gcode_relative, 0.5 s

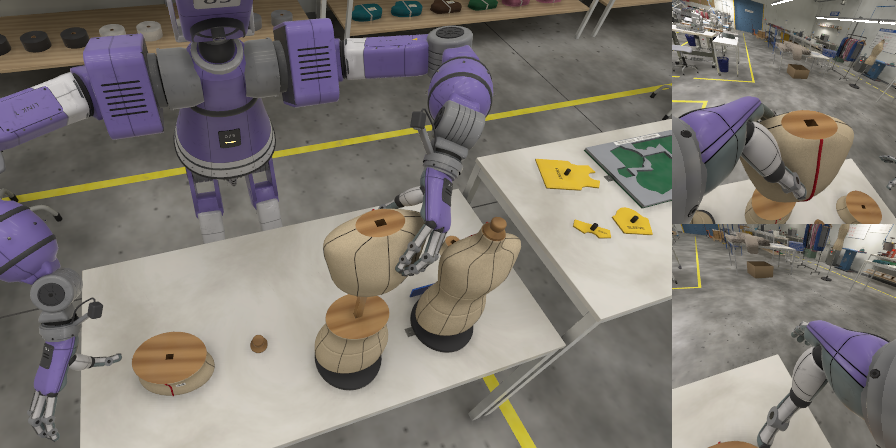R 534 -368 903, 29 30 -91, 73 -68 0, 96, tips 15 -33 110, 21 126 110, 4 127 112, -13 127 108. L 538 199 1210, 1 -70 -71, -100 -2 1, 96, tips 14 12 123, 21 -104 125, 4 -105 125, -13 -104 121. Base. Camera 911 -66 1788, -58 25 -78, 32 95 7

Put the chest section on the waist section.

T2 G91 G1 X-0.6 Y-0.1 Z-10.3 A0.0 B0.0 C0.0 S86.6
